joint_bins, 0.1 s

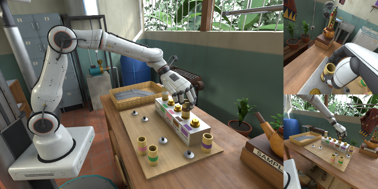R joints -23 20 93 -66 66 95, 719 130 180, 27 8 -96, 48 -88 6, 33, tips 22 36 176, 34 90 178, 9 91 178, -14 60 79, -31 59 72. Torso joints 434. Base. Camera 518 -566 568, -3 91 -42, 100 0 -7

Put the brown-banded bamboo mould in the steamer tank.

128 128 128 128 128 128 34 128 126 129 128 129 128 128 129 128 128 128 128 128 128 128 128 128 128 128
